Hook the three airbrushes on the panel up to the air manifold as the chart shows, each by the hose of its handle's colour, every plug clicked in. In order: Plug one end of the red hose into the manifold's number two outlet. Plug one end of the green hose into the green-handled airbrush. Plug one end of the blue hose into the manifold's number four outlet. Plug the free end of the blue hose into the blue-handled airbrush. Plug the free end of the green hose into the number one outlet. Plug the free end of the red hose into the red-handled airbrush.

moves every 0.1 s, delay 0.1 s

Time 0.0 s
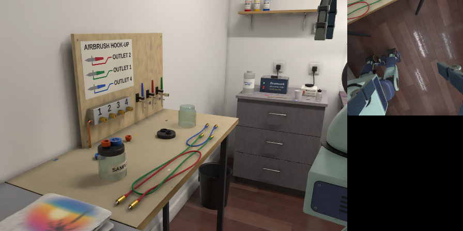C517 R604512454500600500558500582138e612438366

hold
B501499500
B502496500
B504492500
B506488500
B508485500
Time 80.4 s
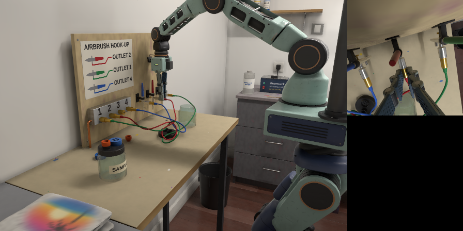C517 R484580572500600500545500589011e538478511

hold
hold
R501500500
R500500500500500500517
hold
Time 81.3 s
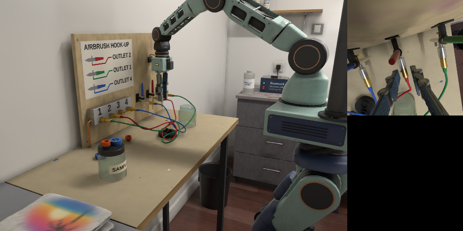C517 R484580572500600500545500589029e538478511

R507481497500501500504
R513472493
R520466490500500499514e514473484
R528466486e520468480
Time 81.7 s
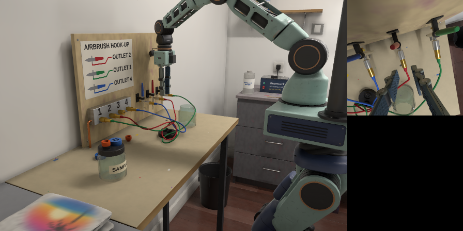C517 R488571570499600500546500589034e541472508

R534469482499500500517e525465479
R536471482
R533474483499500499510
R525481487
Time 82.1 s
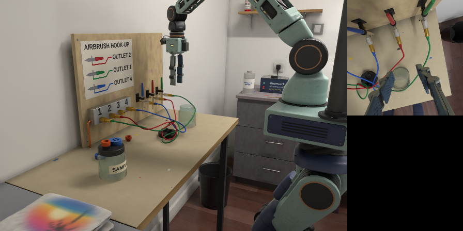C517 R502557563499600500546500589057e552457499

R517487491500500499500
R509493495
hold
hold
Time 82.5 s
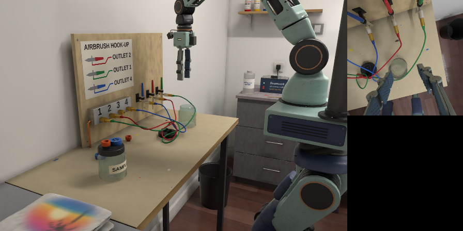C517 R509552560499600501546500589061e559450494

hold
hold
hold
hold
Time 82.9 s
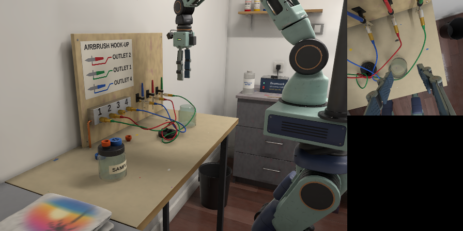C517 R509552560500600500546500589061e558450494

hold
hold
hold
hold
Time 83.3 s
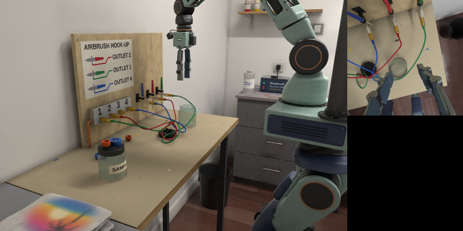C517 R508552560500600500546500589061e558450494

hold
hold
hold
hold
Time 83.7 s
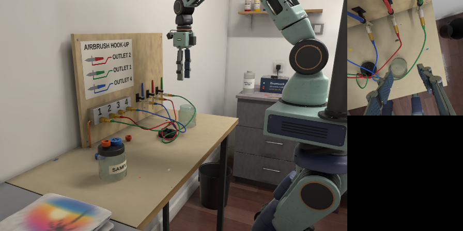C517 R508552560500600500546500589061e558450494

done
